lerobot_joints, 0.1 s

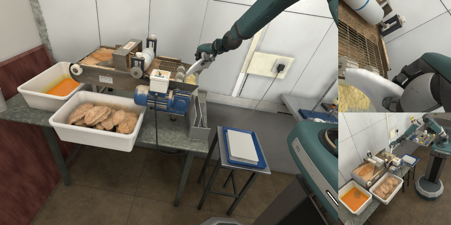R joints 68 40 100 -14 -22, 311 -621 1116, -9 -38 -92, 62 -74 25, 6, tips 17 41 123, 20 66 124, 3 59 127. Torso joints 815. Base. Camera 517 288 1465, -7 -80 -60, -99 -1 12
{"j1.pos": 68.1, "j2.pos": 40.2, "j3.pos": 100.2, "j4.pos": -14.5, "j5.pos": -22.1, "grip.pos": 7, "thumb_x.pos": 16.9, "thumb_y.pos": 41.3, "thumb_z.pos": 122.8, "index_x.pos": 20.3, "index_y.pos": 66.5, "index_z.pos": 124.1, "middle_x.pos": 3.4, "middle_y.pos": 58.8, "middle_z.pos": 126.5, "t1.pos": 815.2, "forward.pos": 0.0, "left.pos": 0.0, "turn_left.pos": 0.0}

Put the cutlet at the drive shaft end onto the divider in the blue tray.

{"j1.pos": 72.5, "j2.pos": 36.1, "j3.pos": 111.6, "j4.pos": -22.0, "j5.pos": -19.2, "grip.pos": 0, "thumb_x.pos": 16.7, "thumb_y.pos": 49.5, "thumb_z.pos": 119.5, "index_x.pos": 20.4, "index_y.pos": 63.4, "index_z.pos": 123.3, "middle_x.pos": 4.3, "middle_y.pos": 50.6, "middle_z.pos": 123.0, "t1.pos": 815.2, "forward.pos": 0.0, "left.pos": 0.0, "turn_left.pos": 0.0}
